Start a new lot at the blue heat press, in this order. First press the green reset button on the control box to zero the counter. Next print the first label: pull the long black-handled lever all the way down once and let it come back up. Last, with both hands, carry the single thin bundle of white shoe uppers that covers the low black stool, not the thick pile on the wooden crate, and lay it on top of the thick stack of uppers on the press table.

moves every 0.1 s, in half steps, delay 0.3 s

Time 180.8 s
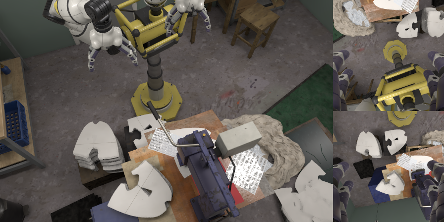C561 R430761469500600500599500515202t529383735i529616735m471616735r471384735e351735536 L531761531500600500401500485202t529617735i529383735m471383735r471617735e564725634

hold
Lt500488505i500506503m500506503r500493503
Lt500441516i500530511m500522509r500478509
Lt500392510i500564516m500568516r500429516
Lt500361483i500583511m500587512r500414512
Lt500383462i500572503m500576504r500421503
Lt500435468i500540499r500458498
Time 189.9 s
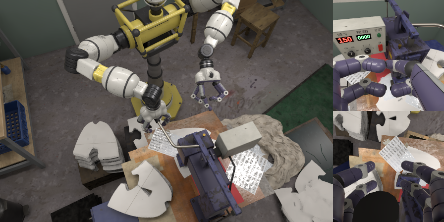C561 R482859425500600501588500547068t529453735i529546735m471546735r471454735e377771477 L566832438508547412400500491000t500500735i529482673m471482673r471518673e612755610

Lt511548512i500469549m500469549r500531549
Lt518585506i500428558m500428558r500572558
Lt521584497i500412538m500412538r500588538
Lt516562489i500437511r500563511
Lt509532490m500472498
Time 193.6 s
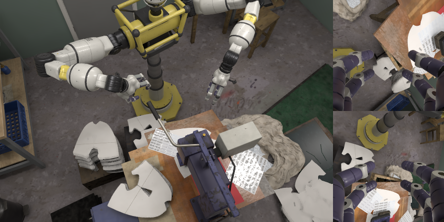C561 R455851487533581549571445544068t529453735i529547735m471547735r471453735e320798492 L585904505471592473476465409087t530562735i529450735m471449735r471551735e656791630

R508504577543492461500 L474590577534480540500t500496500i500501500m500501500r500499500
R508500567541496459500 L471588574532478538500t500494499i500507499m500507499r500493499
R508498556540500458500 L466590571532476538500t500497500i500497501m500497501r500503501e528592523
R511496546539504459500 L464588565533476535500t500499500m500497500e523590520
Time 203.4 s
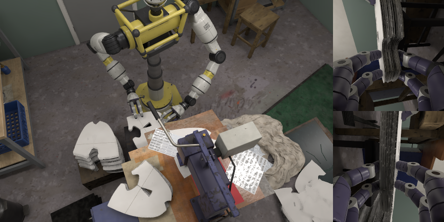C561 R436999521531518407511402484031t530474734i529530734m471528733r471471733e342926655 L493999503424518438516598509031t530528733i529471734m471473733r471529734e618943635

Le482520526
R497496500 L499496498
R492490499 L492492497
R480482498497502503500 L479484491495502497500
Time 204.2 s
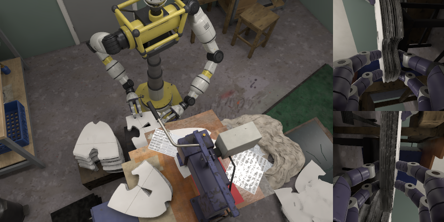C561 R434999521530518406511402484031t530474734i529530734m471528733r471471733e341925656 L490999502423518438516598508031t530527733i529471734m471473733r471530734e614948640

R425428480496506501500t500516494i500475490e467446520 L422424467495508497500
R433430481496504501500e468450514 L433430471496506495500
R449438480e471458506 L448436476t500489496r500473490
R460448484e476468502 L462448483
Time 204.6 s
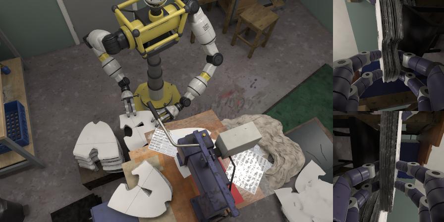C561 R420999518525519405510402483031t530474734i529530734m471528733r471471733e335916660 L475999496420517442516599507031t529527733i529471734m471473733r471530734e611945629

R466452485e459472483 L469454485
R473456487e421476441 L473460487
R481464487494500502500e394484398 L481470490
R486478493e391490375 L488480495
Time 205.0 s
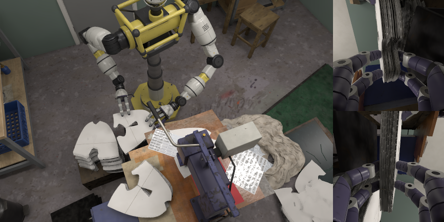C561 R409994514524519405509402482031t530474734i529530734m471527733r471471733e329905663 L464994491420518443516598508031t530527733i529471734m471473733r471530734e610940618

R488484495e415494386 L490482495
R486486493e440492414 L490482495
R488484492e456490433 L490482495
R489484493e461490436 L492484497
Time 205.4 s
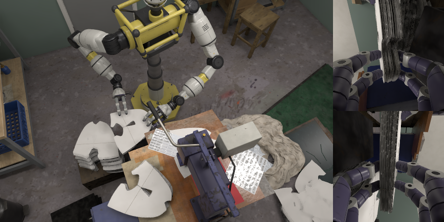C561 R405988512523519405509402483031t530474734i529530734m471527733r471471733e310900647 L460989489420518443516598508031t530527733i529471734m471473733r471530734e609938614

R489482493e460488432 L490482495
R488482492e461488430 L490482495
R488482495e467488434 L490482495
R488482495e469486437 L490482495
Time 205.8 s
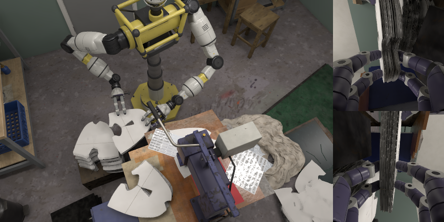C561 R403985511524518405509402483031t530474733i529530734m471527733r471471733e299897631 L457985488420518443516598508031t530527733i529471734m471473733r471530734e609936612

R485478492497500503500e466482424 L486478493495500497500
R480468488e457472392 L481470490
R476462487497498503500e458464368 L477462488
R473460484e464460360 L476458487
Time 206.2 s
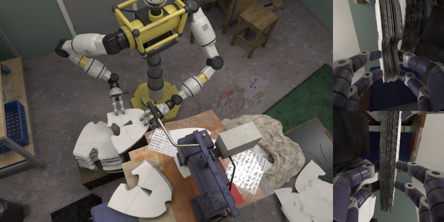C561 R400981509524519405509402483031t530474733i529530734m471527733r471471733e291894616 L455982487420518443516598508031t530527733i529471734m471473733r471530734e608935610

R472460482t499515494i501474489m501481493r501522492e475462366 L476460487
R470458483e485462368 L474458485i500528488
R470454483e494460363 L471454485
R467452483e501456365 L470452483495500497500
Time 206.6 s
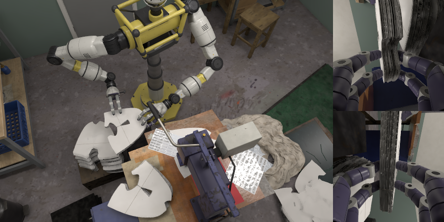C561 R395974507525520405509402482031t530474733i529530734m471527733r471471733e282885589 L450974485420518442516598508031t530527732i529471734m471474733r471530734e607933606

R467452483494500502500e513458373 L471450485
R465450480e520454372 L469448485
R465448477e526454383 L467448480
R465448480e534458386 L466446482
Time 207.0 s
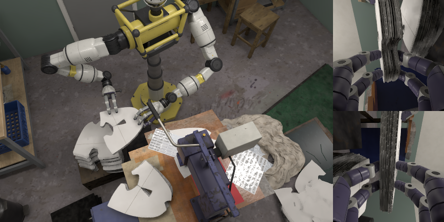C561 R388965503525520405510402482031t530474734i529530733m471527733r471471733e280874558 L443965482421518442516598508031t530527732i529471734m471474733r471530734e604930600

R463446482493500504500e538456397 L466444482
R463444479e545452401 L467442480493500498500
R461440476 L463438479
R467440470494500502500e552448413 L469438476495498497500
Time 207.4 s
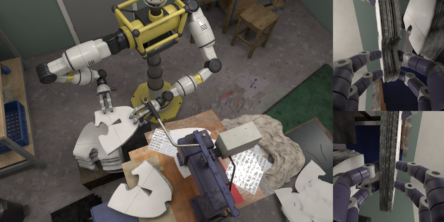C561 R380954499526520406510402482031t529473734i529530733m471527733r471470733e287861527 L436955478421518441516598508031t530527732i529471734m471474733r471530734e600925592

R473438462494498502500e554434425 L478434471495496497500e490476477
R480436452491494502500e553420436 L488434468495494497500e489462465
R493438440493492504500e558410442 L504438462496492498500
R505444432493490504500 L517442459493490498500
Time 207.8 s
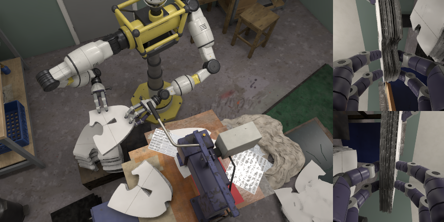C561 R373942494528521406510402482031t530473734i529530733m471527732r471470733e301848501 L429943473422518440516598508031t530527732i529471734m471474733r471530734e596919585

R520450428494488502500 L532450457495488497500t500490497m500519493r500472489
R529448417494486502500 L541448452495486497500
R537450408494484502500e594402456 L548450446495484497500
R539456407495484504500e595406466 L548458446493484498500
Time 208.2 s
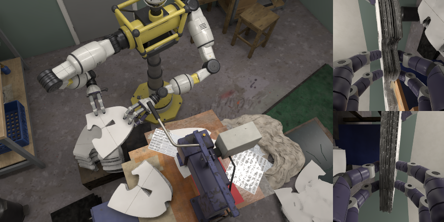C561 R373930481535520408511402483031t529473734i529530733m471527733r471470733e316827486 L430931465427518434515598510031t530527733i529471734m471474733r471530734e594913580

R542464401495484504500e588410477 L550466441493484498500
R543476400495484504500e576426488 L550478439496484498500
R542484398497484503500e564440495 L548486436496484498500
R542490398497486503500e550450500 L546492434495486497500
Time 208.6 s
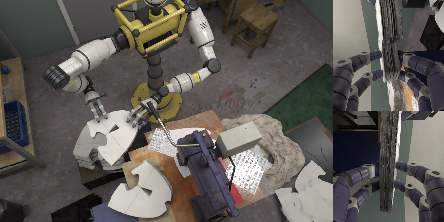C561 R381921462546518413513402486030t529473733i529530733m471527733r471470733e337806476 L440921453436518425514598511031t530528733i529471734m471474733r471530734e594910578

R543494400497486503500e510452518 L547494431495486497500
R545496399498486504500e504460520 L548498433496486495500
R542494395498486504500t500516494i500477491m500480492e524468506 L545498433496484495500
R544496397500486506500e528478499 L545498433496484495500
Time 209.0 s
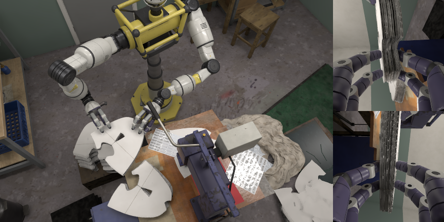C561 R391918440556517419514402489030t529474733i529530733m471527733r471470733e350792474 L450919438445518419513598513031t530528733i529471733m471474733r471530734e592910577

R545496396500486506500e499484511 L547498431496484498500
R544494397500486503500 L542496432496486495500
R545494396498486504500e507502496 L542498432496486495500
R547494394498486504500e525508484 L544498431496484495500i500528488m500517494
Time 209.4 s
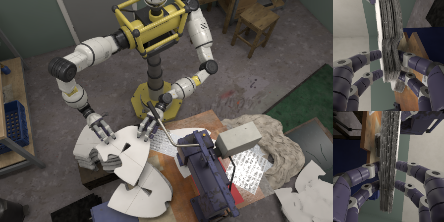C561 R401918418565517426515402491031t530474733i529530733m471527733r471470733e352786476 L461918423454518413511598514031t530528733i529471733m471474733r471530734e587910575

R550494392498486504500e507516489 L544498428496484495500
R547496394498486504500e488522495 L540496429496484495500
R545498399498488504500e498528486 L539498432496486495500
R545502401498490504500e523532472 L538504433498486494500
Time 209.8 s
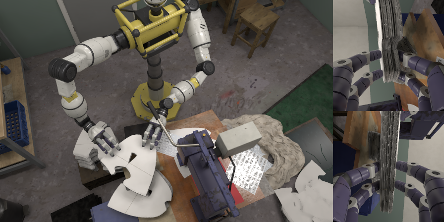C561 R412918396573517434516402493031t530474733i529530733m471527733r471471732e352787475 L470918408464518408509598515031t530528733i529471733m471474733r471530734e581909572

R543510415501492504500e516538476 L537512439499490496500
R537518426500494503500e491548484 L534520447499492496500
R527526445501498504500e493544485 L525528458502494496500
R518530463502500506500e510530484 L518532469503496497500
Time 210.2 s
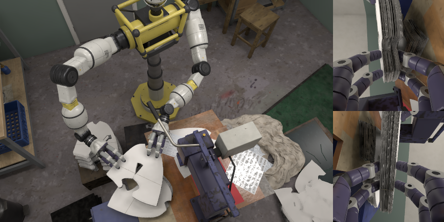C561 R422918375580517442517402494031t530474733i529530733m471527733r471471732e353794472 L479919392474518405508598517031t530528733i529471733m471474733r471530734e571907568

R512528480505502506500e520516486 L513532484506500498500
R507524489505502506500e519508489 L508528494506500498500
R500520494505502506500e508506494 L502520496506500498500
R497516497507500505500e496502501 L500518500507502496500t500488496r500470489
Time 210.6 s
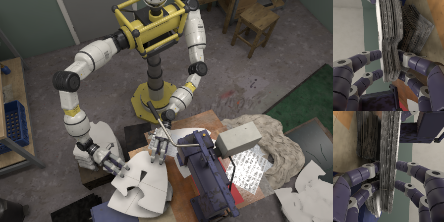C561 R428925365581520445518402491031t530474733i529530733m471527732r471471732e354803468 L485925384477521405506598520031t530528733i529471733m471474733r471530734e564904566

R497512500t500509497i500489497m500490497r500512497e493500504 L500514500507502499500t500494498i500514495m500509497r500485495
R497506500505502503500t500501500i500501501m500500501r500501500e497496503 Lt500499500i500499501m500500501r500499500
Rt500499500i500503501m500502501r500499500 L501504502504500499500t500501500i500497501m500498501r500502500
Rt500498499i500505501m500505501r500497499 Lt500502499i500495500m500497500r500504499
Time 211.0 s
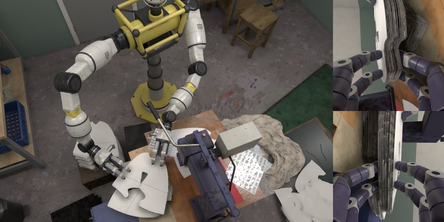C561 R429929364580524446521403488031t529471734i529528732m471527732r471470733e355805466 L485929383476524406506597523031t530530734i529473733m471474732r471530734e563902564

Ri500505500 Lm500498500
Ri500502500m500502500 Lr500502500
hold
R500500500i500499500
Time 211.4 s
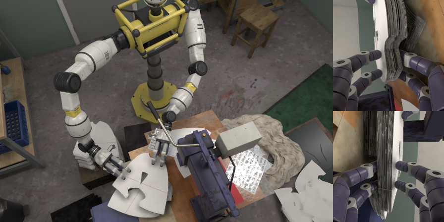C561 R429930363580525445521403486038t529468735i529532733m471530733r471466733e355805467 L486930383477525406507597524038t529532734i529469733m471470733r471533734e564901564

R500498500501498502500t500492500i500506501m500507501r500494501 L499498498503500500500t500508501i500494501m500491501r500505501
R500494500504498505500t500490500i500507501m500508501r500495501 L499494498507500499500t500510501i500493501m500488501
R500492500506500508500t500492500m500508501r500495501 L499492498509500498500t500509501i500493501r500505500
R503490500506500510500t500499500i500503501e505468509 L500490500510500497500t500503501i500496501m500496501
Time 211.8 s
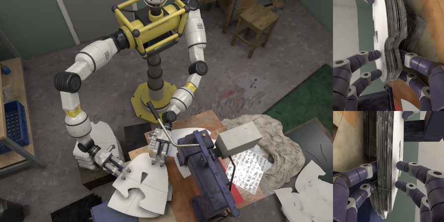C561 R429930364580526445522403486040t529467734i529533733m471531733r471466733e355805467 L485930383477526406506597525040t529533733i529467733m471469733r471535734e564900564

R502494499505500509500e498476510 L500492500510500497500t500499500
Ri500501500 Lm500501500
R498502501
hold
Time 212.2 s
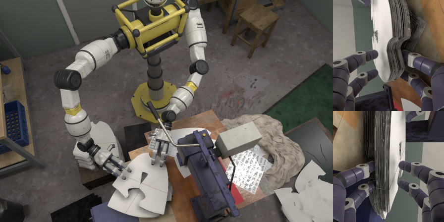C561 R429928363578532447527405482056t529459734i529540734m471540734r471460734e357800468 L485929383477531408508595530057t530542735i529460734m471458735r471540734e565895561

Ri500501500
hold
hold
hold
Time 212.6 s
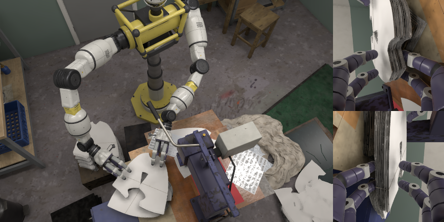C561 R429928363578533447528406481055t529459734i529540734m471540734r471460734e356799468 L485929383477533408508594532056t530541734i529460734m471459734r471540734e565892560

hold
R492502506 L503500513
R482500516 L508500528e538512510
R473496531501504502500 L512500548
R481490542503506503500e487462522 L514494559
R508482559506512508500e506432529 L516478565
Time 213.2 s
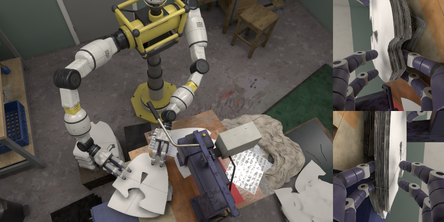C561 R428928364578534447528406481056t529459734i529541734m471540734r471460734e356799468 L485929384477534409508594533056t530541734i529460734m471459734r471540734e567892561

R540472568510518512500e527410535 L516460562
R558470577513524515500e521406546 L516444562501502502500
R563470577513524515500e509418548 L516430562t500506500i500493500m500494500r500507500
R569478575513522512500e547424531 L515428564t500518500i500481500m500482500r500519500
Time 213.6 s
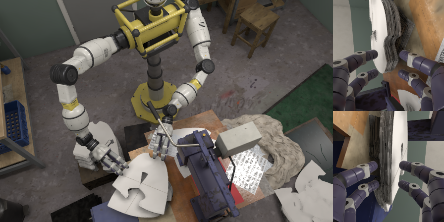C561 R425927372574537444529407478056t529459734i529541734m471540734r471460734e353791473 L488927395478533408509594532056t530541734i529460734m471459734r471541734e580897565

R577482566512520508500e585432514 L515432564t500525500i500474500m500474500r500526500
R582488559508520506500e580452505 L518436564t500519500m500480500
R581490555507522505500e565468502 L516438562
R567492535505518503500e547482499 L511448553
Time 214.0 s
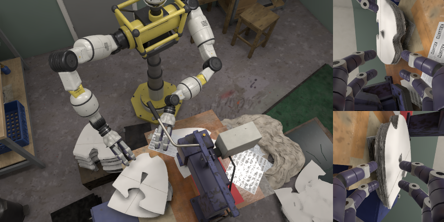C561 R437921388559548435532412465056t529460734i529541734m471540734r471460734e360773481 L492913409477533409508594532071t530549734i529452735m471452735r471548734e594896569

R552496508504512502500e527496495 L508464538
R532500476503504500500e494512492 L504482517
R515500456e477520491 L500492506
R507496444e477520491
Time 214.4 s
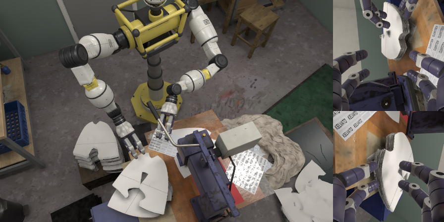C561 R452919398546553429529415456056t529459734i529541734m471540734r471460734e376765482 L495901423477533409508594532109t530567734i529433734m471433735r471567734e605892573

R509498440e485520489
R509498440r500503500e494520487
R507498441e497518487
R507496452r500504500e498516489
